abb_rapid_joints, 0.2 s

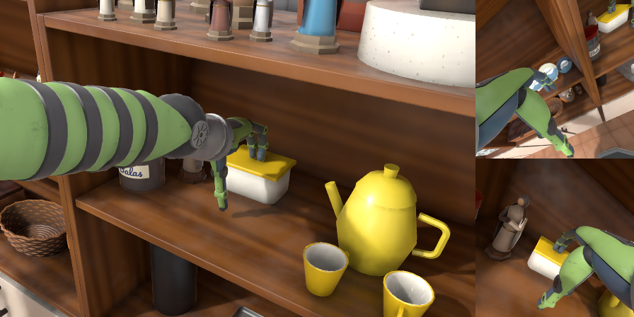R joints 5 7 -2 98 -20 12 -2, 707 -387 54, 41 -2 -91, 91 1 41, 105, tips 15 -20 143, 23 101 144, 6 100 145. L joints -47 6 6 101 -44 69 62, 441 -5 123, 0 0 -100, -100 0 0, 118, tips 15 27 141, 23 -110 144, 6 -110 144. Torso joints 377. Camera 165 -686 408, 77 44 -46, 52 -85 6
T_ROB_R: MoveAbsJ [5.3,7.4,-1.5,98.4,-20.5,11.5,-1.7], vmax, fine, tool0;
T_ROB_R: g_MoveTo 105.2;
T_ROB_R: Set_thumb [15.0,-20.0,143.3];
T_ROB_R: Set_index [23.3,100.6,144.3];
T_ROB_R: Set_middle [6.2,99.9,144.8];
T_ROB_L: MoveAbsJ [-46.9,6.2,6.2,101.3,-44.5,69.0,61.6], vmax, fine, tool0;
T_ROB_L: g_MoveTo 118.1;
T_ROB_L: Set_thumb [15.1,27.5,140.9];
T_ROB_L: Set_index [23.2,-110.2,143.8];
T_ROB_L: Set_middle [6.1,-110.3,143.7];
Set_torso [376.8];

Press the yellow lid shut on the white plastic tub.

T_ROB_R: MoveAbsJ [9.2,6.7,2.2,98.5,-14.3,10.4,-7.1], vmax, fine, tool0;
T_ROB_R: g_MoveTo 104.0;
T_ROB_R: Set_thumb [15.1,-19.9,143.4];
T_ROB_R: Set_index [23.3,100.8,144.2];
T_ROB_R: Set_middle [6.3,97.4,145.0];
